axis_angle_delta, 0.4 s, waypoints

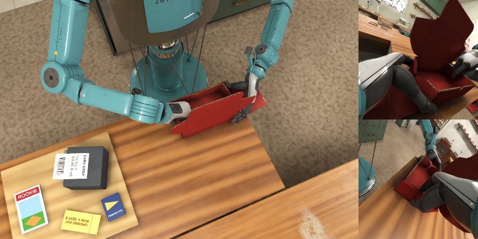R 456 -114 32, 2 -3 -100, 2 100 -3, 1, tips 16 33 123, 17 53 122, 6 46 60. L 459 60 23, -3 -93 -37, -100 5 -3, 96, tips 15 24 117, 22 -117 119, 5 -109 125. Base. Camera 784 -237 930, -34 13 -93, 37 93 -1

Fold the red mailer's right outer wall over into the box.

right position: -0.1 -0.1 -1.9; rotation: -0.14 0.99 -0.02 0.8; gripper: 0.0; thumb: 0.0 1.1 -0.3; index: 0.0 -0.2 0.0; middle: 0.0 -0.1 0.3
left position: 0.0 -0.1 -0.1; rotation: 0.34 0.35 -0.87 0.2; thumb: -0.1 -0.3 0.1; index: 0.0 1.0 0.4; middle: -0.1 0.3 0.0
base: 0.0 0.0 0.0
